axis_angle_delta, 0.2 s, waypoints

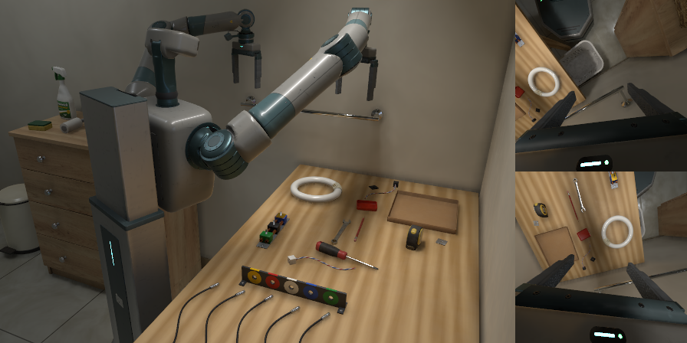R 714 -188 1158, 0 0 -100, 0 100 0, 128. L 620 292 1137, 0 0 -100, 0 100 0, 125. Base. Camera -622 -1131 1553, 62 68 -40, 74 -68 -1

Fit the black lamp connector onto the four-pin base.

right position: 0.3 -0.2 -0.7; rotation: 0.13 -0.19 -0.97 3.1; gripper: 8.8
left position: -0.4 -0.3 -0.5; rotation: 0.25 0.21 0.95 2.4; gripper: 9.4
base: 0.0 0.0 0.0
